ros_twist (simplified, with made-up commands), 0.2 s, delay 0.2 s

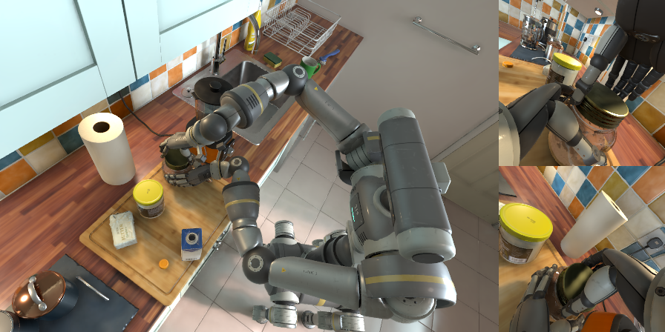R 712 -154 134, 0 0 -100, 99 -13 0, 79, tips 13 -5 105, 18 87 105, 4 86 105, -10 84 102, -24 83 88. L 708 -157 83, 80 -45 -40, -50 -87 0, 81, tips 13 19 99, 18 -94 102, 3 -93 104, -10 -91 101, -23 -87 86. Camera 590 313 820, -13 -58 -81, -97 -8 21

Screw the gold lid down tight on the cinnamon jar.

right_twist: {linear: {x: 0.007, y: -0.002, z: -0.001}, angular: {x: 0.02, y: 0.01, z: -1.34}}
right_gripper: {position: 0.057}
right_thumb: {thumb_x: 0.005, thumb_y: 0.101, thumb_z: -0.031}
right_index: {index_x: -0.002, index_y: -0.052, index_z: 0.000}
right_middle: {middle_x: 0.000, middle_y: -0.032, middle_z: 0.000}
right_ring: {ring_x: 0.000, ring_y: -0.015, ring_z: 0.000}
right_little: {little_x: 0.000, little_y: 0.000, little_z: 0.000}
left_twist: {linear: {x: 0.000, y: -0.001, z: 0.000}, angular: {x: 0.00, y: 0.00, z: 0.00}}
left_gripper: {position: 0.081}
left_thumb: {thumb_x: 0.000, thumb_y: 0.000, thumb_z: 0.000}
left_index: {index_x: 0.000, index_y: 0.000, index_z: 0.000}
left_middle: {middle_x: 0.000, middle_y: 0.000, middle_z: 0.000}
left_ring: {ring_x: 0.000, ring_y: 0.000, ring_z: 0.000}
left_little: {little_x: 0.000, little_y: 0.000, little_z: 0.000}
